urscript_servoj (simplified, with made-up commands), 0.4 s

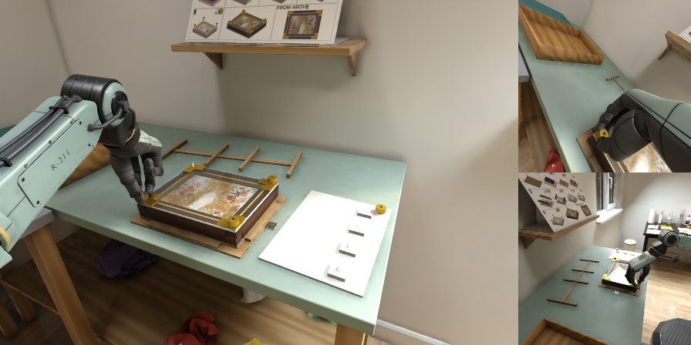R joints -42 -6 111 8 -69 -12, 386 336 71, 0 1 -100, 59 81 1, 9, tips 17 43 147, 31 69 150, 8 74 150, -13 51 68. Torso joints 740. Base. Camera 242 -281 411, 53 71 -46, 79 -61 -3
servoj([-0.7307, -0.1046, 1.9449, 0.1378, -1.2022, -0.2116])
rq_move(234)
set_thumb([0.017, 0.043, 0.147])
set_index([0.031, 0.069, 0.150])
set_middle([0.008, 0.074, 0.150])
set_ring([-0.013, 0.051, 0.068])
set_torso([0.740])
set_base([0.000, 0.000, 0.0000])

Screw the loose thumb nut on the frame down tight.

servoj([-0.8678, -0.1155, 1.9580, -0.1926, -1.2175, 0.3097])
rq_move(255)
set_thumb([0.027, 0.066, 0.139])
set_index([0.028, 0.056, 0.144])
set_middle([0.007, 0.060, 0.143])
set_base([0.000, 0.000, -0.0002])
